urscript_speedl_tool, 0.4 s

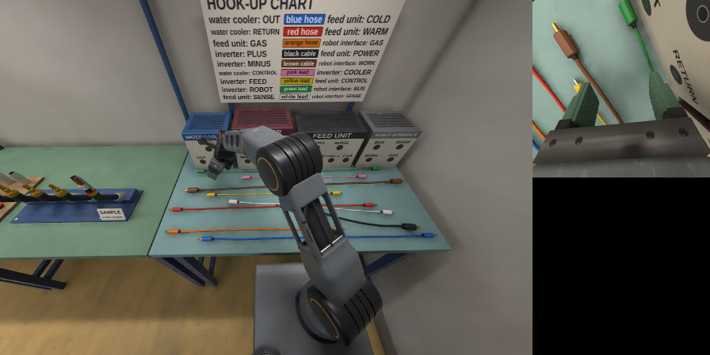R -209 551 511, -44 89 12, 30 2 95, 69. Base. Camera 628, 0 76 65, 100 0 0

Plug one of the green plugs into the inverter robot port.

speedl(in_tool([0.103, -0.018, 0.089, 0.30, 0.03, -0.55]), a=5)
rq_move(69)
set_base([0.000, 0.000, 0.000])
